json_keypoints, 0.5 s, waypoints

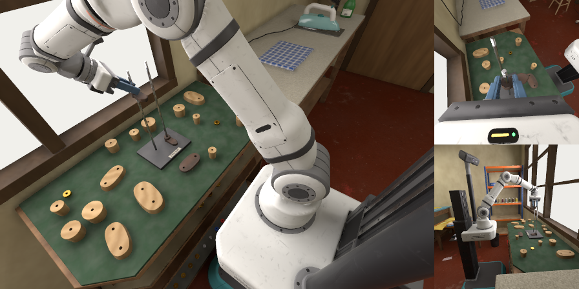R 590 22 1081, -19 -68 -71, -96 27 0, 26. Base. Camera 48 319 1443, 40 -53 -75, -81 -58 -2
{"arm": {"points": [612.4, 103.4, 1166.1, 611.5, 15.4, 1081.4, 567.6, 27.8, 1081.2]}, "base": [0.0, 0.0, 0.000]}

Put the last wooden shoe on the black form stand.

{"arm": {"points": [612.8, 103.2, 973.6, 608.5, 16.2, 888.9, 571.0, 26.8, 888.8]}}
